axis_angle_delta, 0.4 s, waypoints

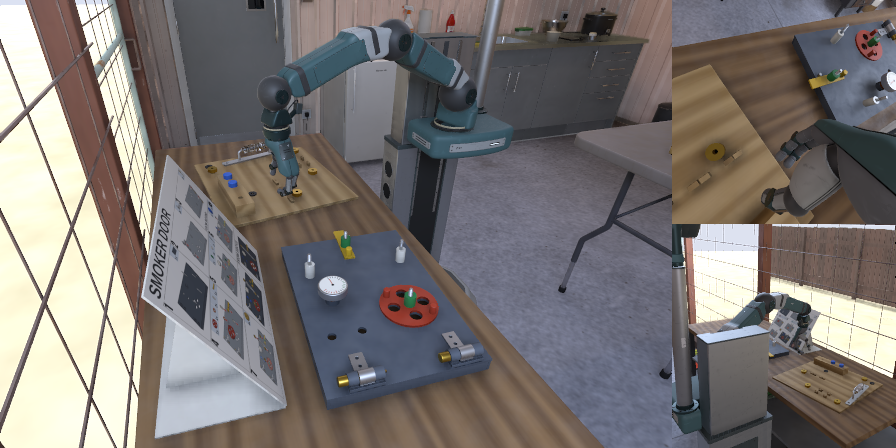R 203 -612 106, -57 -20 -80, 75 27 -60, 40, tips 15 20 124, 24 74 126, 6 75 125. Base. Camera 1163 -798 581, -80 29 -53, 33 94 1

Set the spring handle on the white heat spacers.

position: -0.1 0.0 0.0; rotation: -0.04 -1.00 0.03 0.1; gripper: 4.0; thumb: 0.0 0.0 0.0; index: 0.0 0.0 0.0; middle: 0.0 0.0 0.0
base: -11.2 0.0 0.2
